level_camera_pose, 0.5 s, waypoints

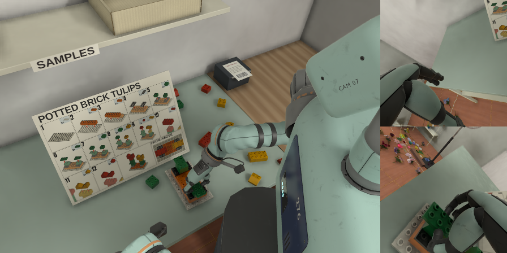R 53 823 468, 1 100 0, -87 1 -49, 15, tips 14 20 89, 16 57 90, 5 37 53. L -137 616 153, 0 100 0, 99 0 -16, 81, tips 13 10 103, 18 -89 104, 3 -90 105. Base. Camera 1630, 3 75 66, 100 -4 0
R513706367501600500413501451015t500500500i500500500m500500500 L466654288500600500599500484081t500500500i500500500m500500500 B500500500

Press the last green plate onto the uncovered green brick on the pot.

R513706367501600500413501450020t498496500i498503500m500500501
